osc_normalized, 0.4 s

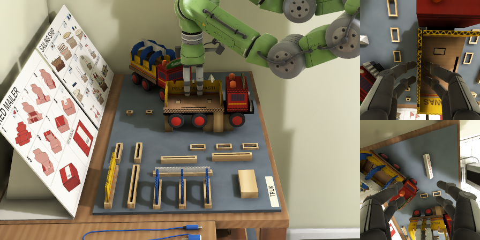R 475 -281 199, 8 0 -100, -97 21 -8, 70, tips 19 -43 147, 18 43 147, -18 43 146, -18 -42 147. L 507 -67 112, 0 -3 -100, 0 100 -3, 15, tips 18 15 146, 18 -16 147, -18 -16 147, -18 15 147. Base. Camera 513 1531 833, 2 -89 -46, -100 -1 -3

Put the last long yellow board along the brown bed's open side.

[0.000, 0.000, 0.000, 0.000, 0.000, 0.000, -0.11, 0.000, 0.000, 0.000, 0.000, 0.000, 0.000, 0.000, 0.000, 0.000, 0.000, 0.000, 0.000, 0.000, 0.001, 0.067, 0.001, 0.001, -0.007, 0.71, 0.000, 0.000, 0.000, 0.000, 0.000, 0.000, 0.000, 0.000, 0.000, 0.000, 0.000, 0.000, 0.000, 0.000, 0.000]
